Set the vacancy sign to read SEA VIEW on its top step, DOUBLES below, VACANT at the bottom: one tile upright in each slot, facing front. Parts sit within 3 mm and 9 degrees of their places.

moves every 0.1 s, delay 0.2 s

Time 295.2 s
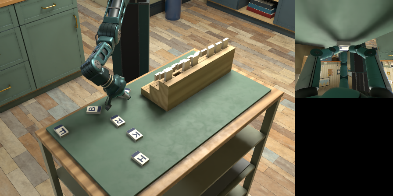C539 R472717533524571566430465563018t500477652i521512653m495503645e457670571

R517466492483496492500
R519470495480495491500t500515493i481489489m504498497
R521473498477492491500t500517492i478487487m506496496
R522473501475490492500t500520490i475485484m508495494
R522474505474488493500t500522489i472484482m509495494
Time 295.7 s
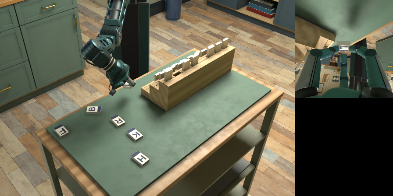C539 R479700529530583547423492563019t500477652i520512653m494503645e458676575

R523473508472486494500t500525487i469482479m508495494
R524474510472484495500t500526486i468481478
R524474512472483497500m503498498
R525475513472484498500m501500500
R527477513472484498500
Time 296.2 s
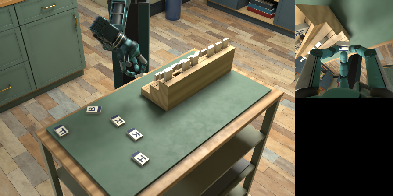C539 R491687532532594510411527537018t500477652i520512653m505497638e463684580

R530479512472484498500
R533482511471484498500
R538485509471485498500
R542490506472486497500
R544500497475489496500
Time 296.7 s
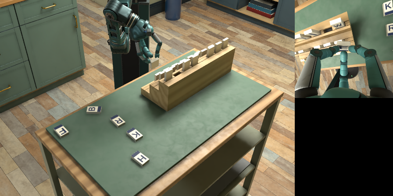C539 R506676537538588471408538493018t500477652i520512653m505497638e470691585

R541510488480492496500
R527517487488497498500
R513519490494499499500
R503513495t500523488i471483481m497502502
Rt500517492i478487488m491505507
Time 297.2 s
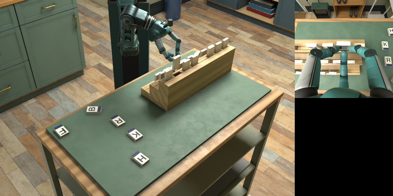C539 R526679533548571448412535467018t500477652i520512653m505497638e477699594

Rt500512495i484491492m486508509
R500500500
Rm494503503
hold
R500501500
